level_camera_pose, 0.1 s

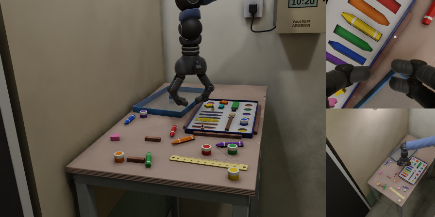R 80 381 1152, -2 100 1, -98 -1 -20, 28, tips 0 -26 159, 15 24 160, -15 24 160. Base. Camera 437, -2 32 95, 100 5 0
R520595538498600501402499480028t500500500i500500500m500500500 B500500500

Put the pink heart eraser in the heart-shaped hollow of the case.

R507595530498600502412499452028
